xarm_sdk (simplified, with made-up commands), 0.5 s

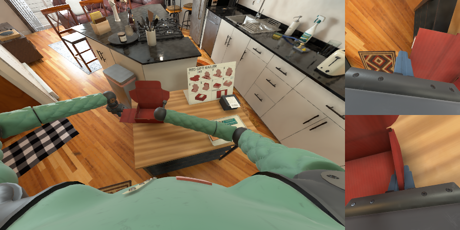R 682 45 22, 59 -4 -81, -6 -100 1, 9. L 698 408 2, 0 3 -100, -6 -100 -3, 0. Base. Head -3 54. Camera 133 0 778, 58 -3 -82, -5 -100 0
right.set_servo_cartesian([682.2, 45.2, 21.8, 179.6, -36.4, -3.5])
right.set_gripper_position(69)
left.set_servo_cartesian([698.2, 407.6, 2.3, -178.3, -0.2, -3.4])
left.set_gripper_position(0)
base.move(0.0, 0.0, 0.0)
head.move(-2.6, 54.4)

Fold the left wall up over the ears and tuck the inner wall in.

right.set_servo_cartesian([682.6, 45.0, 14.4, 179.5, -37.7, -3.7])
right.set_gripper_position(0)
left.set_servo_cartesian([694.4, 395.2, 29.5, -187.8, -3.3, -3.5])
base.move(0.0, 0.1, 0.0)
head.move(-2.5, 54.2)
